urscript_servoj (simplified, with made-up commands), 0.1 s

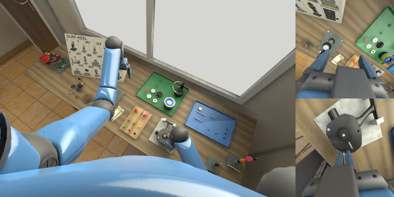R joints -30 -22 116 0 -94 -17, 270 -106 64, 0 0 -100, 73 -68 0, 10. L joints 2 32 78 0 -110 -2, 616 235 217, 0 0 -100, 0 -100 0, 94. Torso joints 788. Base. Camera 96 9 896, 48 6 -87, 12 -99 0
right: servoj([-0.5240, -0.3801, 2.0258, -0.0009, -1.6471, -0.2944])
right: rq_move(227)
left: servoj([0.0361, 0.5646, 1.3614, -0.0003, -1.9263, -0.0367])
left: rq_move(0)
set_torso([0.788])
set_base([0.000, 0.000, 0.0000])

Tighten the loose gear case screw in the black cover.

right: servoj([-0.4928, -0.3851, 2.0278, -0.0008, -1.6446, -0.3250])
left: servoj([0.0357, 0.5661, 1.3574, -0.0005, -1.9245, -0.0364])
set_base([0.000, 0.000, 0.0003])
